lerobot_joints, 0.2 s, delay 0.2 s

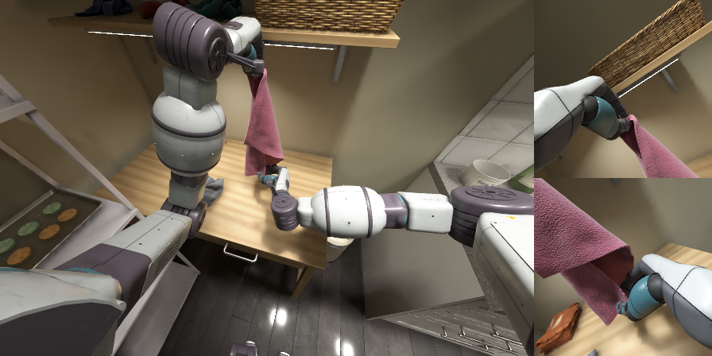R joints 83 28 -107 114 164 71 -3, 651 139 969, 49 78 -38, 84 -54 -2, 12, tips 22 43 152, 30 74 154, 6 76 154. L joints 57 14 -10 133 10 -94 16, 688 161 1345, 64 -4 -76, -76 6 -64, 0, tips 26 -51 151, 28 -73 155, 6 -69 153. Torso joints 533. Base. Head 12 48. Camera 151 16 1508, 65 14 -74, 21 -98 0
{"right_j1.pos": 82.6, "right_j2.pos": 27.5, "right_j3.pos": -107.0, "right_j4.pos": 114.1, "right_j5.pos": 164.4, "right_j6.pos": 71.4, "right_j7.pos": -2.7, "right_grip.pos": 10, "right_thumb_x.pos": 21.7, "right_thumb_y.pos": 42.6, "right_thumb_z.pos": 152.4, "right_index_x.pos": 29.7, "right_index_y.pos": 73.7, "right_index_z.pos": 154.1, "right_middle_x.pos": 5.8, "right_middle_y.pos": 76.4, "right_middle_z.pos": 153.9, "left_j1.pos": 57.0, "left_j2.pos": 14.3, "left_j3.pos": -9.8, "left_j4.pos": 132.6, "left_j5.pos": 9.8, "left_j6.pos": -94.5, "left_j7.pos": 15.7, "left_grip.pos": 0, "left_thumb_x.pos": 25.6, "left_thumb_y.pos": -51.1, "left_thumb_z.pos": 151.1, "left_index_x.pos": 28.0, "left_index_y.pos": -72.5, "left_index_z.pos": 154.9, "left_middle_x.pos": 6.2, "left_middle_y.pos": -69.0, "left_middle_z.pos": 153.1, "t1.pos": 532.6, "forward.pos": 0.0, "left.pos": 0.0, "turn_left.pos": 0.0, "pan.pos": 12.0, "tilt.pos": 48.0}

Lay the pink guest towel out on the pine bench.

{"right_j1.pos": 82.6, "right_j2.pos": 27.5, "right_j3.pos": -107.0, "right_j4.pos": 114.1, "right_j5.pos": 164.4, "right_j6.pos": 71.4, "right_j7.pos": -2.7, "right_grip.pos": 0, "right_thumb_x.pos": 22.8, "right_thumb_y.pos": 55.3, "right_thumb_z.pos": 148.5, "right_index_x.pos": 29.6, "right_index_y.pos": 65.1, "right_index_z.pos": 151.5, "right_middle_x.pos": 5.9, "right_middle_y.pos": 72.5, "right_middle_z.pos": 152.5, "left_j1.pos": 57.0, "left_j2.pos": 14.3, "left_j3.pos": -9.8, "left_j4.pos": 132.7, "left_j5.pos": 9.9, "left_j6.pos": -94.4, "left_j7.pos": 15.6, "left_grip.pos": 0, "left_thumb_x.pos": 24.6, "left_thumb_y.pos": -71.7, "left_thumb_z.pos": 142.2, "left_index_x.pos": 28.7, "left_index_y.pos": -52.5, "left_index_z.pos": 146.9, "left_middle_x.pos": 6.6, "left_middle_y.pos": -62.7, "left_middle_z.pos": 150.1, "t1.pos": 532.7, "forward.pos": -0.2, "left.pos": -0.1, "turn_left.pos": 0.0, "pan.pos": 11.9, "tilt.pos": 48.0}
